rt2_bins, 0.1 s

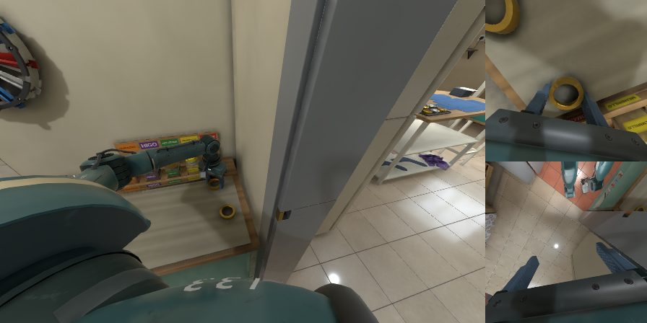R 349 -229 1291, 0 0 -100, 0 100 0, 110. L 480 386 844, -1 1 -100, -7 100 1, 58. Base. Head 29 40. Camera 104 41 1390, 67 36 -64, 48 -88 0

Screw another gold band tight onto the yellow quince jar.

0 128 128 128 128 128 128 0 128 129 140 129 126 146 142 128 128 128 128 128
